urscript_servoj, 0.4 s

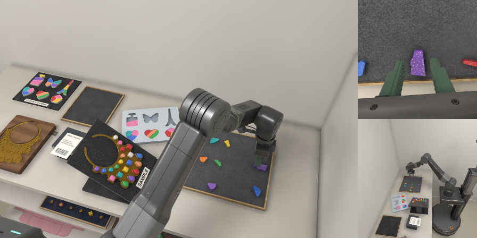R joints 23 59 60 0 61 -114, 616 -310 59, 0 1 -100, 100 2 0, 37. Torso joints 509. Base. Camera -178 -249 1084, 65 21 -73, 29 -96 -2
servoj([0.4059, 1.0283, 1.0543, 0.0039, 1.0602, -1.9936])
rq_move(169)
set_torso([0.509])
set_base([0.000, 0.000, 0.0000])

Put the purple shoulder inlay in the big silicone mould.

servoj([0.4300, 1.0493, 1.0302, -0.0044, 1.0612, -2.0573])
